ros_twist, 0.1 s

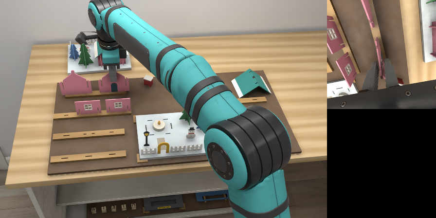R 694 582 88, 1 0 -100, 95 30 1, 14. Camera -107 299 841, 67 10 -73, 18 -98 3

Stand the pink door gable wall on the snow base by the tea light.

twist: {linear: {x: 0.000, y: 0.000, z: 0.000}, angular: {x: 0.00, y: 0.00, z: 0.00}}
gripper: {position: 0.000}
